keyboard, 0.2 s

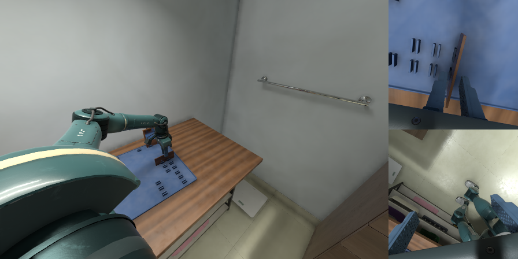R 432 202 -7, 0 100 -1, 0 -1 -100, 110. L -165 554 584, 0 100 0, -58 0 81, 20. Base. Head 40 34. Camera 622, 0 56 83, 100 0 0

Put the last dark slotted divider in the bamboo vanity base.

L> f12
